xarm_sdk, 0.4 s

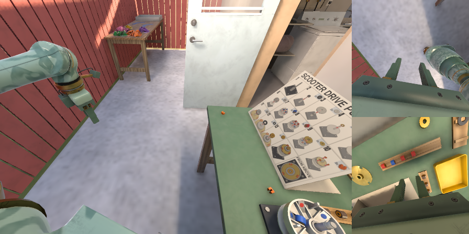R 469 -527 144, 0 1 -100, -100 -9 0, 29. L 368 450 182, 1 1 -100, -34 -94 -1, 48. Base. Camera 148 29 522, 67 25 -70, 35 -94 0
right.set_servo_cartesian([468.9, -527.3, 143.7, 180.0, 0.6, -84.6])
right.set_gripper_position(223)
left.set_servo_cartesian([368.4, 449.9, 181.7, -179.4, -0.3, -20.1])
left.set_gripper_position(368)
base.move(0.0, 0.0, 0.0)

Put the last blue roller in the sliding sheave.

right.set_servo_cartesian([533.7, -558.8, 76.8, 180.5, 0.2, -77.1])
left.set_servo_cartesian([368.7, 450.0, 181.5, -179.5, -0.3, -20.1])
